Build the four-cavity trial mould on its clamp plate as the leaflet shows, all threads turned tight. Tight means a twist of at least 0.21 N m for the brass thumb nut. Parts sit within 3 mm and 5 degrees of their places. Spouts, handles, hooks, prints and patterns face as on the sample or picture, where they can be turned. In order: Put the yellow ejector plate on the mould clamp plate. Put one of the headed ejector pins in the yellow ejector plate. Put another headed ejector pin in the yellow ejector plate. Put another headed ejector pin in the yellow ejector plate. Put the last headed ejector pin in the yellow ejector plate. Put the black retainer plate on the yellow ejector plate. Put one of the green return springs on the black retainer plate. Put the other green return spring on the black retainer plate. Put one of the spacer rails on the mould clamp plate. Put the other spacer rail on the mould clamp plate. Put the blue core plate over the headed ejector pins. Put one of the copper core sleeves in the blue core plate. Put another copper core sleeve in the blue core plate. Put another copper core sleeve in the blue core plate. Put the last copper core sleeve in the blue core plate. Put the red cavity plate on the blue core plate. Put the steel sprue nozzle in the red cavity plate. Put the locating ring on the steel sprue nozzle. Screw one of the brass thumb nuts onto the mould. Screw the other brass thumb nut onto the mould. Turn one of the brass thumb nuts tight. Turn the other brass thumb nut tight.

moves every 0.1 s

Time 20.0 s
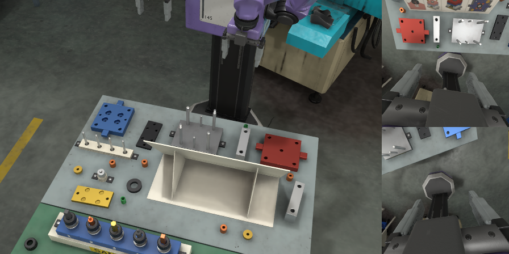C550 R468700545500600500408500539094e428667615 L539700485500600500408500539094e606658534

hold
R500498500 L500498500
R500493500e500493500 L500493500e500493500
R500485500e500485500 L500485500e500485500
R500477500e500477500 L500477500e500477500
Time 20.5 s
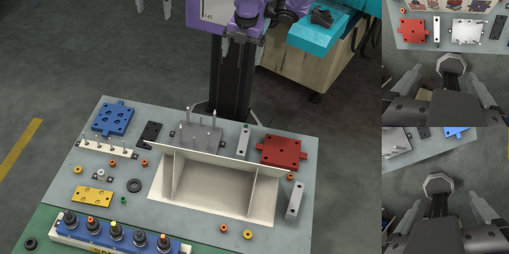C550 R468698544500600500408500539094e428665615 L539698485500600500408500539094e606656534

R500470501e501471500 L500469501e499472501
R500466501e502469500 L500466501e499470501
R500465500e502468500 L500465500e499469501
R500468500e501469500 L500468500e499470501
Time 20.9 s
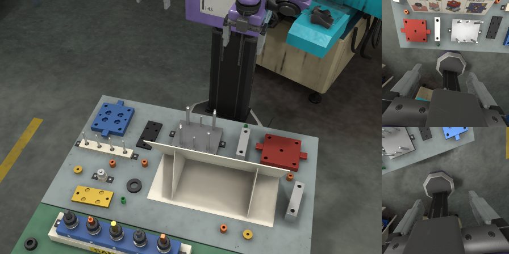C550 R468689545500600500408500539094e428656615 L539688485500600500408500539094e606647534

R500470500e501470500 L500470500e500471500
R500472500e500471500 L500472500e500471500
R500471500e500471500 L500471500e500471500
R500472500e500471500 L500472500e500471500
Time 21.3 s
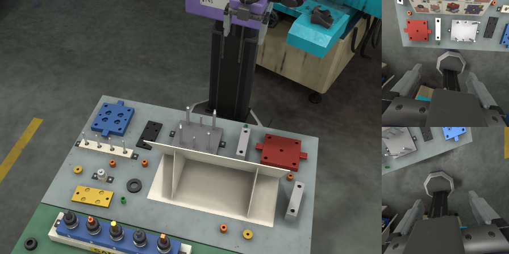C550 R468679545500600500408500539094e429647615 L539679485500600500408500539094e605638535

R500472500e500472500 L500472500e500471500
R500472500e500472500 L500472500e500471500
R500472500e500472500 L500472500e500471500
R500474500e499473500 L500474500e501472499
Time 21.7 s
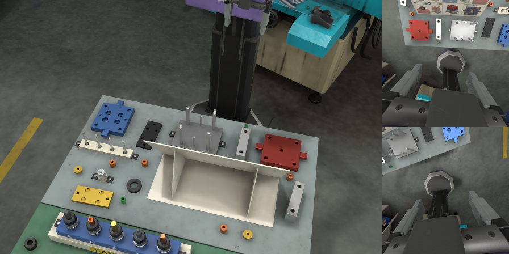C550 R468669545500600500408500539094e429638615 L539669485500600500408500539094e605629535

R500479500e497476499 L500479500e503475498
Le503483498
hold
hold
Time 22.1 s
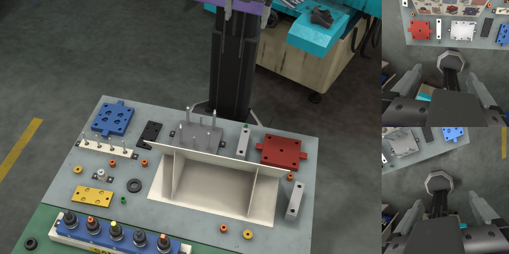C550 R468665545500600500408500539094e428632615 L539665485500600500408500539094e606623534

hold
hold
R501499501
hold
B503500503
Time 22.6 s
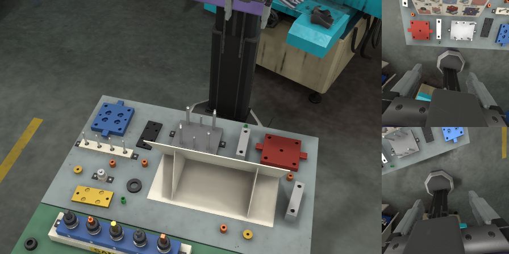C550 R468665545500600500408500539094e428632615 L539665485500600500408500539094e606623534

B515500514
B531501531
R499501494 L500502495 B546502545
L501504490 B551502550
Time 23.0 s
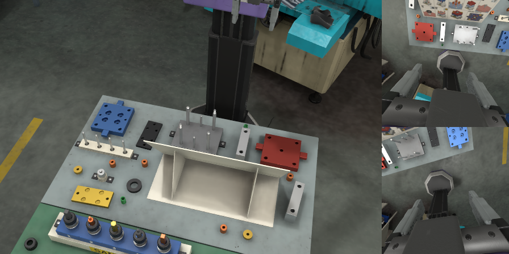C550 R470664532500600499405500532094e424632596 L545664477500600499405500532094e608622529

R501502490 B549502545
B538501536
B521501520
R501496512 L500495512 B511500505
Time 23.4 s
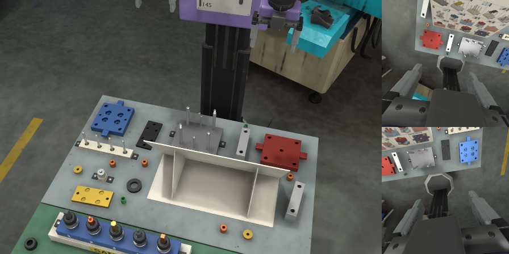C550 R474666503500600501402500522094e422631569 L555666457500600501402500522094e612622521

R499496515 B516500497
R498497510 B531500494
B547500492
B557500490
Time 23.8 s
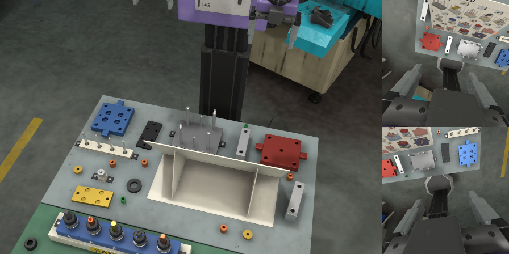C550 R471664501500600498403500523094e419631560 L551663454500600498403500523094e609622509

B562500490
B559500491
B552500492
B539500493
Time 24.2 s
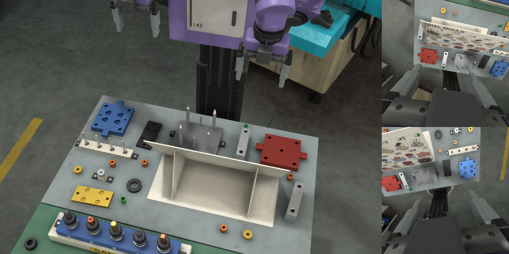C550 R463666475500600501403500525094e413631539 L542666426500600501403500525094e601622484

B524500495
hold
hold
hold
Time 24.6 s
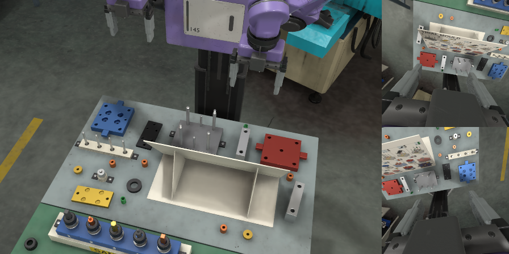C550 R460665469500600500404500526094e411631535 L538665419500600500404500526094e599622478

hold
hold
hold
R497506495500502500480
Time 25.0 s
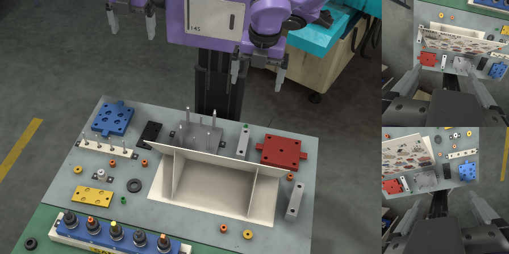C550 R461665470500600500403500526094e411631534 L539665420500600500403500526094e599622478

R495512493500504500500
R491524488500509500500
R486536482500514500500
R481549474500519500500e489519487
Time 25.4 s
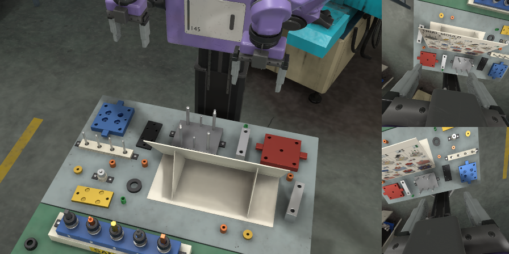C550 R459671467500600500406500533074e410633533 L539665421500600500403500526094e599622478

R476558469500522500500e488522485
R474563466500524500500e489524483
R474565466500525500500e491524482
R474565466499525500500e493523481
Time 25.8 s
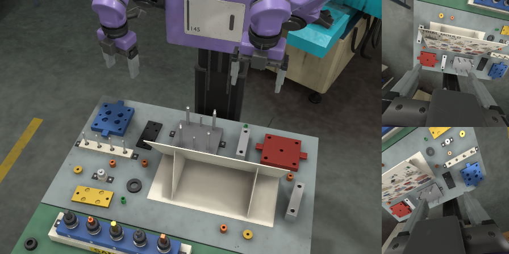C550 R451690457500600501417500555074e407640528 L539665420500600500403500526094e599623478

R475565466499525500500e495523479 L500499501
R474565465499525500500e497523478
R474566465499525501500e500523476
R474566465499525501500e502523475
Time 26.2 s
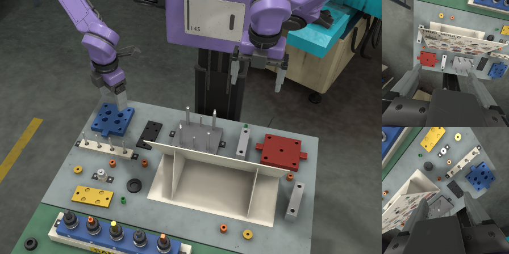C550 R443710446500600501435500576074e406647521 L539665420500600500403500526094e599622478

R474566465499525501500e504524473
R474566465499525500500e506525472
R474565465499525500500e508528471
R474566465499525500500e511531469
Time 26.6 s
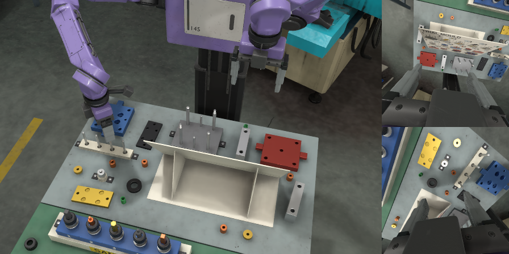C550 R436728437500600501454499589074e407655512 L539665420500600500403500526094e599622478

R475566465499525500500
R475566466499525500500
R475566466499526501500
R476567467499526501500e524546468
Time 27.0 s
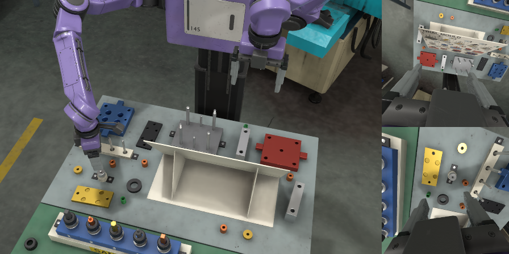C550 R427751425501600501483499599074e413666501 L539665420500600500403500526094e599622478

R477567468499525501500
R480564473499524500500
R484558477498521500500
R490546484498517500500
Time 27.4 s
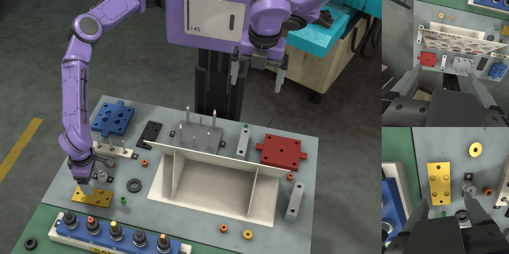C550 R420772416500600501510499600074e422682492 L539665420500600500403500526094e599622478

R495533491498512501500
R498518496
hold
R500503499
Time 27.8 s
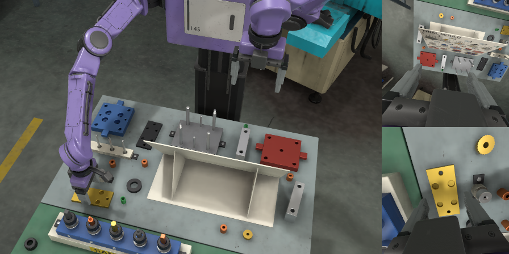C550 R418780414500600500520500598074e427689490 L539665420500600500403500526094e599622478

hold
hold
hold
R500503500
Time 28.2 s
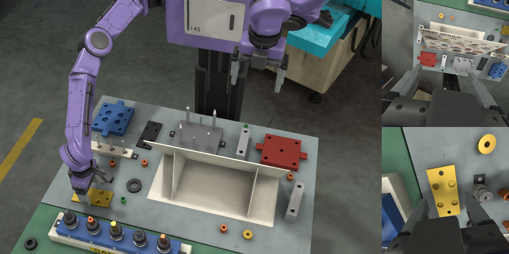C550 R418781414500600500520500598074e427689489 L539665420500600500403500526094e599622478

R500508500500500499500
R500516500
R500521500501501499500
R500521500
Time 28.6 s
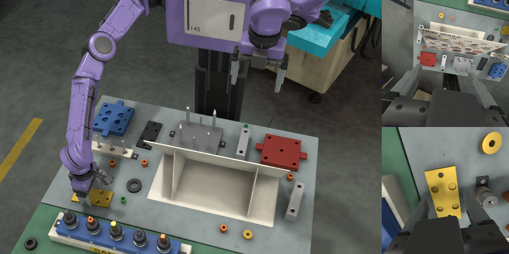C550 R418785414501600500520500598074e429693489 L539665420500600500403500526094e599622478

R500517500
hold
hold
hold
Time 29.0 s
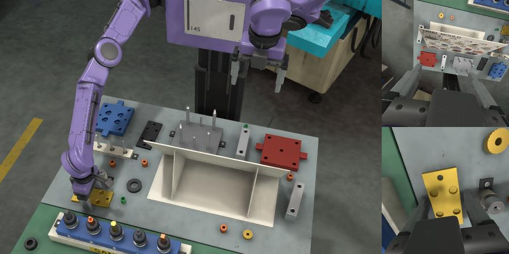C550 R418788414501600501521499598074e433698488 L539665420500600500403500526094e599622478

hold
R500500500500500500460
R501500500500500500460
R501500500500500500460
R500500500500500500490
